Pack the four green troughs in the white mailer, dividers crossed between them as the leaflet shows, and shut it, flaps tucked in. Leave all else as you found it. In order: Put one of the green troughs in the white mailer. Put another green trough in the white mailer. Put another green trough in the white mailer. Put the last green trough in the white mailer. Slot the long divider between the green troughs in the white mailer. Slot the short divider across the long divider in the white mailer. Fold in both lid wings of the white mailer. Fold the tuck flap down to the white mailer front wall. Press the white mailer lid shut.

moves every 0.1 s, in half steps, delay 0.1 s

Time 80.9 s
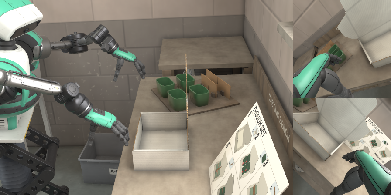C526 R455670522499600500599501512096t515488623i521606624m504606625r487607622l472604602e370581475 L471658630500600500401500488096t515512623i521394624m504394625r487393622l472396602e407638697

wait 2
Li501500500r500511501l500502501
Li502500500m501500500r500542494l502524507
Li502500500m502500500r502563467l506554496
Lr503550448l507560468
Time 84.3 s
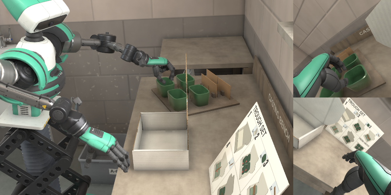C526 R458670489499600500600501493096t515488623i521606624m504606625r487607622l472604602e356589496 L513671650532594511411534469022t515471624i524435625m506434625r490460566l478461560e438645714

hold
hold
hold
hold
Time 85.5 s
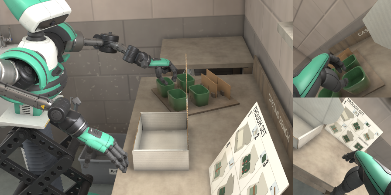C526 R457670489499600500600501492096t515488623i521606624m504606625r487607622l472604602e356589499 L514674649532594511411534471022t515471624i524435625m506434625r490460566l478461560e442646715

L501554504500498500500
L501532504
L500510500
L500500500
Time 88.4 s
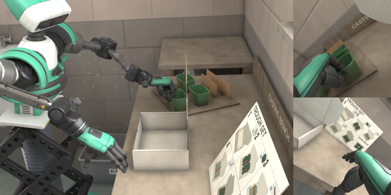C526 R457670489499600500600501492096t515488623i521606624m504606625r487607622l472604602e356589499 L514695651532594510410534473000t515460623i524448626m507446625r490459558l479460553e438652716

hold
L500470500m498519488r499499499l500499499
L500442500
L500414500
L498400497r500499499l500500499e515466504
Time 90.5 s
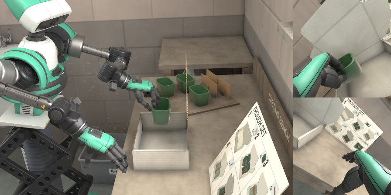C526 R457670489499600500600501492096t515488623i521606624m504606625r487607622l472604602e356589499 L493671579530595501405530499000t515460623i524448626m506446625r490458556l478458551e458649663

L492498393497514500500e496450419
L493496401497512500500e495438427
L497498441e494460455
L499496481e498486487
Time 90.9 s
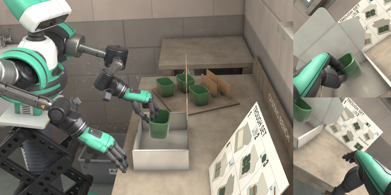C526 R457670489499600500600501492096t515488623i521606624m504606625r487607622l472604602e356589499 L492672556529596499405529507000t515460623i524448626m506446625r490457556l478458551e457640644

Le502498503
hold
L504502499
L525526497498498494500
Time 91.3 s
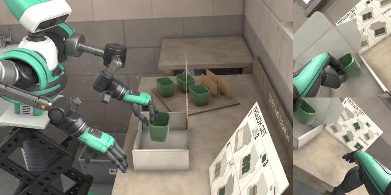C526 R457670489499600500600501492096t515488623i521606624m504606625r487607622l472604602e356589499 L492672554529596498405529508000t515460623i524448626m506446625r490457556l478458551e456638643

L548552498497496490500
L558566498496494488500
L552568497496496488500
L533568498497498492500
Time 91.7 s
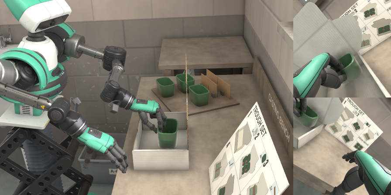C526 R457670489499600500600501492096t515488623i521606624m504606625r487607622l472604602e356589499 L500681553534594497406534505000t515460623i524448626m506447625r490457556l478458551e455642641

L516568501e483540493
L504552502e485536496
L498534501e490520497
L498516501
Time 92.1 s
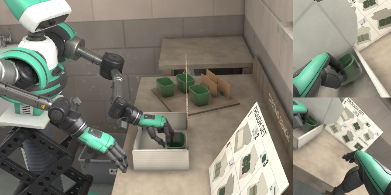C526 R457670489499600500600501492096t515488623i521606624m504606625r487607622l472604602e356589499 L505695553536593497407537504000t515460623i524448626m506447625r490457556l478458551e452649640

hold
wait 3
Lt503480491i497511495m500510494
Lt500501500i500501500m500501500
L500496500i500499500m500499500
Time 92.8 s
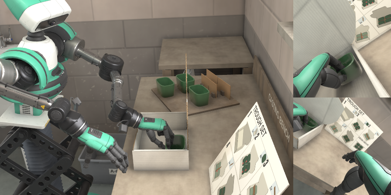C526 R457670489499600500600501492096t515488623i521606624m504606625r487607622l472604602e356589499 L505697553537593496407537504000t515461623i524447626m507446625r490458556l478458551e451650640

L500490500t500501500i500499500m499499500
L500458500t500501499i500498499m499498499
L501426502t500501500i500497500m500497500
L500412507t500507500i500490500m500492500r500500503l501501503
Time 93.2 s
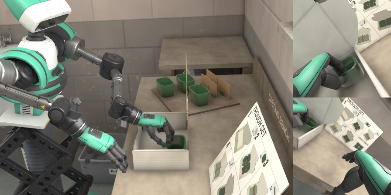C526 R457670489499600500600501492096t515488623i521606624m504606625r487607622l472604602e356589499 L505691553537593496407537504005t515464624i524445625m506444625r490458556l478458551e452649640

L500420517501498502500t500508500i500490500m500492500r500501504l500501503e519466516
L502444550501494502500t500506500m500494500r500502507l501502506e524476544
L502470585500492500500l500501503e525494573
L504484605500490500500t500501501r500500504l500500503e523502590
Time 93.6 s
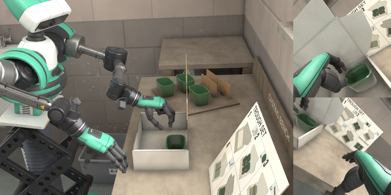C526 R457671489499600500600501492096t515488623i521606624m504606625r487607622l472604602e356589499 L505677560537593497407537501021t515471624i524435625m506436625r490459562l478460556e456643645

L504488611501490502500r500500502l500500502e516502594
L503488614501490502500r500500502e510502596
L503490614501490502500e503500596
L502492612502490503500r500500502l501500501e496500594
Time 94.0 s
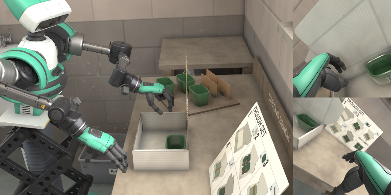C526 R457670489499600500600501492096t515488623i521606624m504606625r487607622l472604602e356589499 L506674584537593499407537495022t515472625i524435625m506435625r490459565l478460558e460643666

L502490612502488503500e490498591
L508492610501488502500e484496591
L514496608501490502500l500501501e479494587
L525502603501490502500e474494580
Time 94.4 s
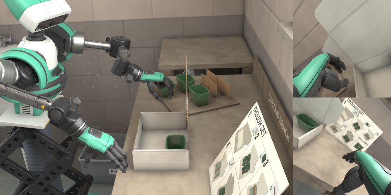C526 R457670489499600500600501492096t515488623i521606624m504606625r487607622l472604602e356589499 L507672608536593503408536488022t515472625i524435625m506435625r490459566l479460559e458643686

L535508596501490502500e473494572
L544514589501490502500e473494559
L554518585501490502500e475498550
L561520582501490502500e478500538
